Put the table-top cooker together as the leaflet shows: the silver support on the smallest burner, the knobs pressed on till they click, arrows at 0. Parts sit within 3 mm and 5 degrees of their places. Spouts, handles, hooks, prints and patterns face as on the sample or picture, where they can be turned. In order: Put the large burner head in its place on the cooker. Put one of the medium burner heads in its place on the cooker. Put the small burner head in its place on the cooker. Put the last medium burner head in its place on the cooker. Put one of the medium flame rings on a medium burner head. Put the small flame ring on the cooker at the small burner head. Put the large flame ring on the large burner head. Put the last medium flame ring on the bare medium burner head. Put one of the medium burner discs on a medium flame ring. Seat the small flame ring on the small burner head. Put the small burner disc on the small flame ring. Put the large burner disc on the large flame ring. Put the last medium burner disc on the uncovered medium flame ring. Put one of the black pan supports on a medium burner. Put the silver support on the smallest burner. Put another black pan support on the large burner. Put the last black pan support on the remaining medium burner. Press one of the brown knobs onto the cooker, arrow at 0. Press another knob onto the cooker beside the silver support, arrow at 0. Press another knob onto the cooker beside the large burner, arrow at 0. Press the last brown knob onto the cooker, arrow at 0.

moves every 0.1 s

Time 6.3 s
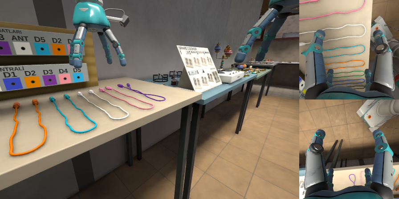C519 R562502304500600499402501518126t500427623i572500623m500572623r428500623e609428252 L467504334500600501599500483126t500573623i573500623m500427623r427500623e404461298 E510519

R500499499 L500498499
R500497499 L500497499
R500491499e502497500 L500492499e500497500
R499484499e504492501 L500485499e500492500
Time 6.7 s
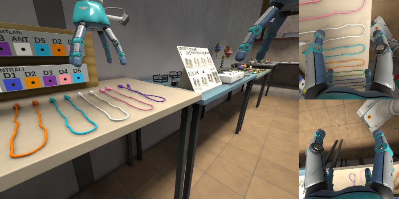C519 R562502304500600499402501518126t500427623i572500623m500572623r428500623e609430252 L467503334500600500599500483126t500573623i573500623m500427623r427500623e405462298 E510519

R500480499e504487501 L500480498e500486499
R500476499e503484500 L500476499e501482499
R500472499e502483499 L500472499e501480499
R500475499e502483499 L500474499e501480499
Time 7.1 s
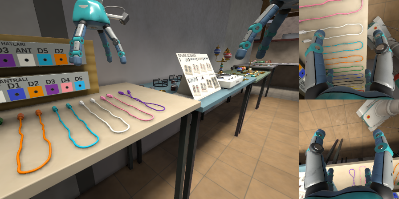C519 R562501304500600499402500518126t500427623i572500623m500572623r428500623e610433252 L467502334500600501599500483126t500573623i573500623m500427623r427500623e405464298 E510519

R500477499e502483500 L500476499e501481499
R500478499e502483500 L499478499e500481499
R500478499e501483500 L500479499e500481499
R500479499e501484500 L500479499e501482499
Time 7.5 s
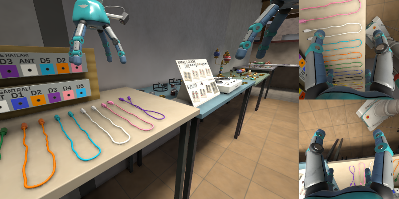C519 R563501305500600499402501518126t500427623i572500623m500572623r428500623e611434252 L467502334500600500599500483126t500573623i573500623m500427623r427500623e406464298 E510519

R500480499e501485500 L500480499e500483500
R499482499e501485501 L500482499e500484500
R499480499e502484501 L500480499e500483500
R500478499e502483501 L500478499e500481500
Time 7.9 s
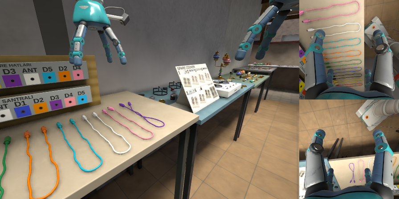C519 R562502305500600499402501518126t500427623i572500623m500572623r428500623e611436253 L467503334500600501599500483126t500573623i573500623m500427623r427500623e406466298 E510519

R500476499e502483500 L500476499e500480499
R500478499e502485501 L499478499e500482500
R500481499e503486501 L499480499e500483500
R500484499e503487502 L500484499e500484500
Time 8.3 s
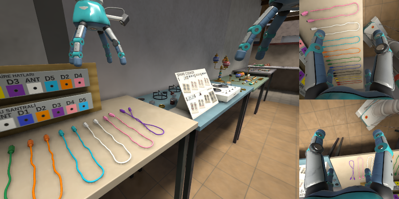C519 R563502305500600499402501518126t500427623i572500623m500572623r428500623e612438253 L467503334500600500599500483126t500573623i573500623m500427623r427500623e406466298 E510519

R500490499e503492502 L500489499e500489500
R500495499e502499502
Re501503501
hold
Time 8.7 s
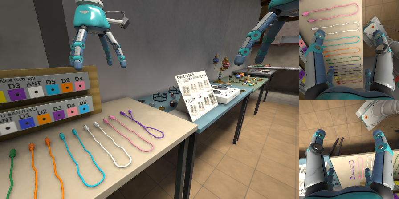C519 R563504305500600499402501518126t500427623i572500623m500572623r428500623e613440254 L467505334500600500599500483126t500573623i573500623m500427623r427500623e406466298 E510519

hold
hold
L500498499 B501500499
B504500492
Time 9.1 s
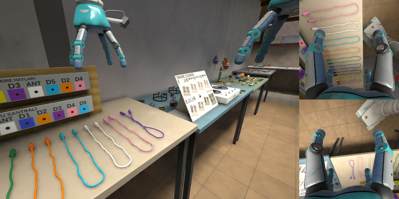C519 R563503305500600499402501518126t500427623i572500623m500572623r428500623e613440254 L467505334500600501599500483126t500573623i573500623m500427623r427500623e406466298 E510519

B511500480
L501499500 B518499466
B525498454
R502500501 B530497447
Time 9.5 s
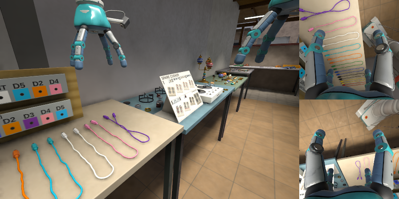C519 R563503305500600499402501518126t500427623i572500623m500572623r428500623e612440255 L467505334500600501599500483126t500573623i573500623m500427623r427500623e404467294 E510519

L502499501 B535495442
B539493441
R501499500 B542491444
B542489447
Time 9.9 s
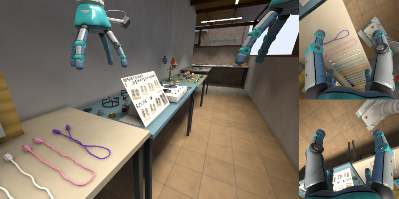C519 R563503304500600499402501518126t500427623i572500623m500572623r428500623e612440255 L467505334500600501599500483126t500573623i573500623m500427623r427500623e404466293 E510519

B541487449
B538485454
B534483461
B528481469
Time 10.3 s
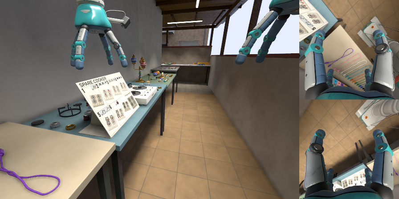C519 R563503304500600499402501518126t500427623i572500623m500572623r428500623e612440254 L467505334500600500599500483126t500573623i573500623m500427623r427500623e404466294 E510519

B522479480
B516478491
R499497497 L498497497 B509476503
B502475515
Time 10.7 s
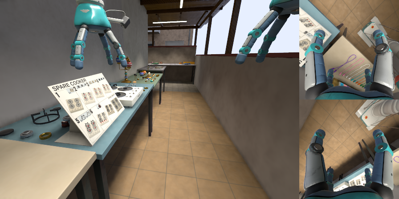C519 R563503304500600499402500518126t500427623i572500623m500572623r428500623e613440252 L467505334500600500599500483126t500573623i573500623m500427623r427500623e407466298 E510519

R498497497 B502475517
L498498497 B508476503
B515476505
B522477516
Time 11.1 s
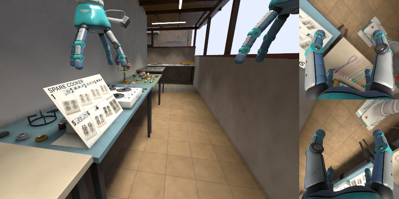C519 R563503305500600499402500518126t500427623i572500623m500572623r428500623e612440253 L467505334500600501599500483126t500573623i573500623m500427623r427500623e405466296 E510519

B530478520
B537478522
L500498498 B542479522
R501500501 B548480522
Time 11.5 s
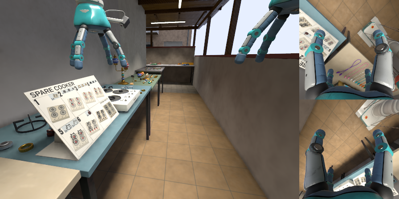C519 R563503305500600499402500518126t500427623i572500623m500572623r428500623e613440252 L467504334500600501599500483126t500573623i573500623m500427623r427500623e405466296 E510519

B553481522
B557482522
B562483522
B565484523
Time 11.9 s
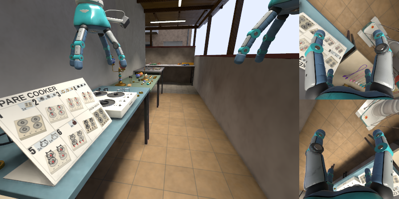C519 R563503305500600499402501518126t500427623i572500623m500572623r428500623e612440251 L467505334500600501599500483126t500573623i573500623m500427623r427500623e405466294 E510519

B568485523
B570487522
B571488522
B571489523
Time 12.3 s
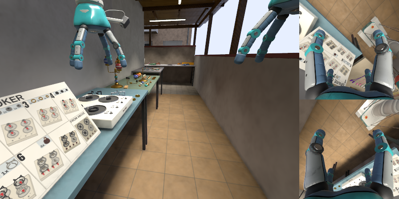C519 R563503305500600499402501518126t500427623i572500623m500572623r428500623e612440250 L467505334500600500599500483126t500573623i573500623m500427623r427500623e405466294 E510519

B571490523
B570492523
B568493523
B566494523
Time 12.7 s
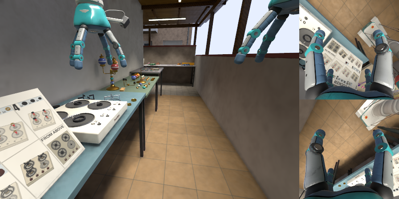C519 R563503305500600499402501518126t500427623i572500623m500572623r428500623e613440254 L467505334500600500599500483126t500573623i573500623m500427623r427500623e406466297 E510519

L499498498 B564495523
B560496523
B555497522
R499498498 B551498521
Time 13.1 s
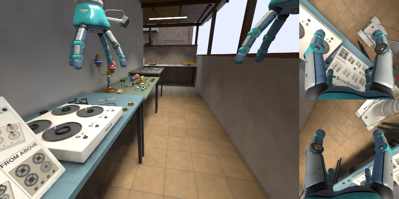C519 R562503304500600499402501518126t500427623i572500623m500572623r428500623e613439250 L467505334500600500599500483126t500573623i573500623m500427623r427500623e405466294 E510519

B546498519
B539499517
R500498498 B533499516
R500498497 L500498498 B527500515
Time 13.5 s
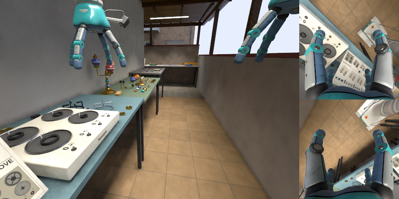C519 R562503305500600499402501518126t500427623i572500623m500572623r428500623e613439252 L467505334500600500599500483126t500573623i573500623m500427623r427500623e406466296 E510519

B521500514
B514500511
B507501508
B504501509
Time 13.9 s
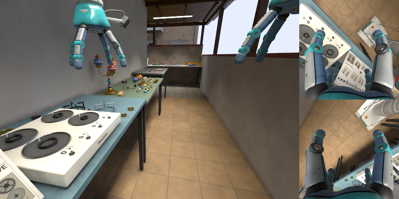C519 R563503304500600499402501518126t500427623i572500623m500572623r428500623e613439253 L467505334500600500599500483126t500573623i573500623m500427623r427500623e406466297 E510519

B507502516
B514502530
R499500503 L499500502 B520503544
L498501503 B525504556
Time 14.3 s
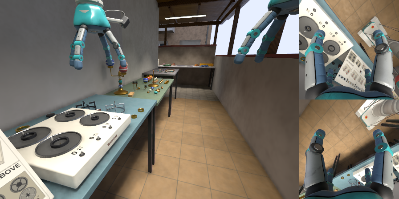C519 R562503305500600499402500518126t500427623i572500623m500572623r428500623e614440250 L467505334500600501599500483126t500573623i573500623m500427623r427500623e408466299 E510519

B530506563
B534508561
R499499501 B536511555
B536512551
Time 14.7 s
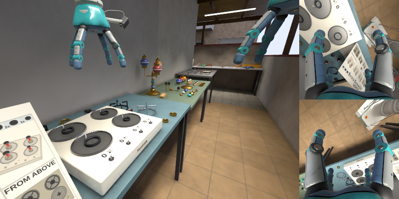C519 R562503305500600499402501518126t500427623i572500623m500572623r428500623e614440249 L466505334500600501599500483126t500573623i573500623m500427623r427500623e408466298 E510519

B535514548
B532516540
B529518532
R500499499 B526520522
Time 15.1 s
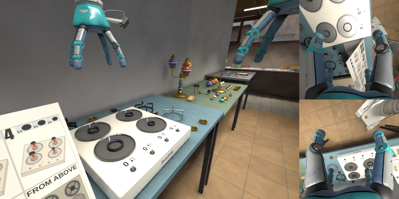C519 R562503305500600499402501518126t500427623i572500623m500572623r428500623e613440251 L466505334500600500599500483126t500573623i573500623m500427623r427500623e407466298 E510519

B521521511
B513522498
R500498496 L500497497
hold
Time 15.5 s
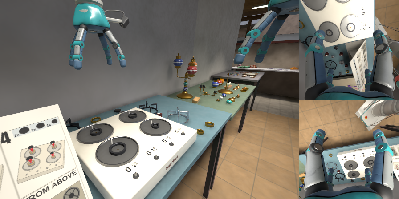C519 R562503305500600499402501518126t500427623i572500623m500572623r428500623e613440255 L467505334500600500599500483126t500573623i573500623m500427623r427500623e405466297 E510519

hold
hold
hold
L501499499
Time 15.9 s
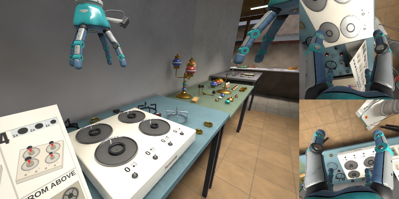C519 R562503305500600499402501518126t500427623i572500623m500572623r428500623e613440254 L467505334500600500599500483126t500573623i573500623m500427623r427500623e406466297 E510519

hold
hold
hold
hold
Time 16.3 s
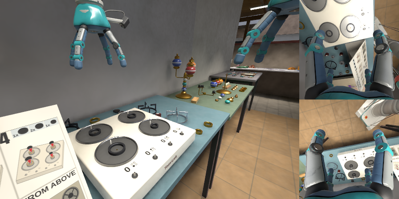C519 R562503305500600499402501518126t500427623i572500623m500572623r428500623e613440254 L467505334500600500599500483126t500573623i573500623m500427623r427500623e406466298 E510519

R508500490501491500500 L491507510500498500500t500494500i494500500m500506500r506500500 B500500500
R515500481501481500500 L481516521500496500500t500488500i488500500m500512500r512500500
R517500478501474500500 L472521525500495500500t500489500i488500500m500512500r512500500
R518501481500470500500 L467524527500495500500t500491500i489500500m500511500r511500500
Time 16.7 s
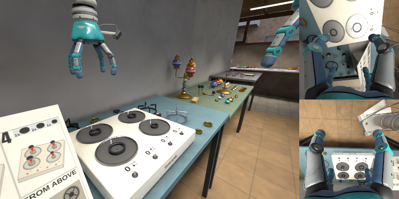C519 R569504298500600500401500487126t500427623i572500623m500572623r428500623e619441249 L458512344500600500599500489108t500561623i561500623m500439623r439500623e404470298 E510519

R517502483500469500500 L462527525500494500500t500494500i489500500m500511500r511500500
R516501482500468500500 L459527519501494500500t500495500i489500500m500511500r511500500
R516500480500468499500 L456526512501494500500t500495500i489500500m500511500r511500500
R516500480500468499500 L455525506500494500500t500494500i490500500m500510500r510500500
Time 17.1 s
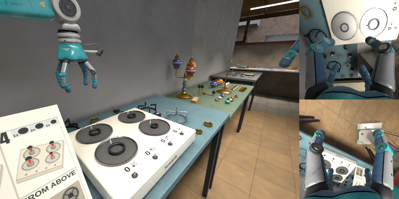C519 R576505290500600500418500442126t500427623i572500623m500572623r428500623e627443241 L439525352500600500600500498089t500554624i548500623m500452624r452500623e397475294 E510519

R516501481500468500500 L456526499500494500500t500492500i496500500m500504500r504500500
R516501481500468500500e513503479 L458528492500494500500t500491500i496500500m500504500r504500500
R516501481500468499500e512502479 L461528483500494500500t500499500i499500500m500501500r501500500
R516500481500467499500e513504478 L463527475501494500500t500494499i484500497m500516497r516500497
